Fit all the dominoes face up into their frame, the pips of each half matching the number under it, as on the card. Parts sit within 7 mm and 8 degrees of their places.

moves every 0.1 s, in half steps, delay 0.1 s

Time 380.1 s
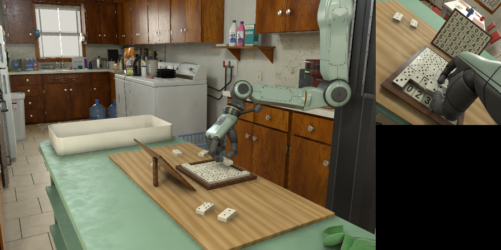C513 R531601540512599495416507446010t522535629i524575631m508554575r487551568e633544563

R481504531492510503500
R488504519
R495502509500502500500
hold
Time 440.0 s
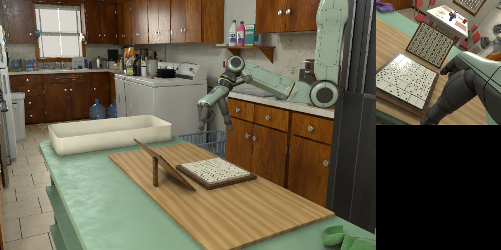C513 R524577559507599487412500453081t519487647i520621650m508553590r487548580e624544563

hold
hold
hold
hold
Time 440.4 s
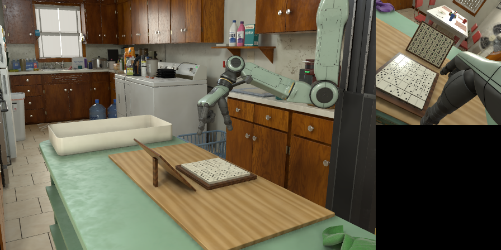C513 R524577559507599487412500453081t520487647i520621650m508553590r487548580e624544563

hold
hold
hold
hold
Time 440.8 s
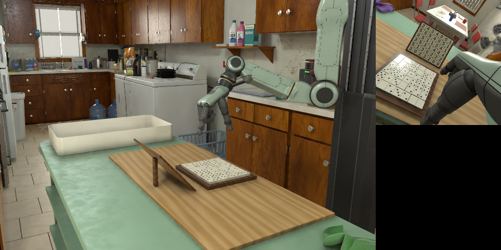C513 R524577559507599487412500453081t520487647i520621650m508553590r487548580e624544563

done
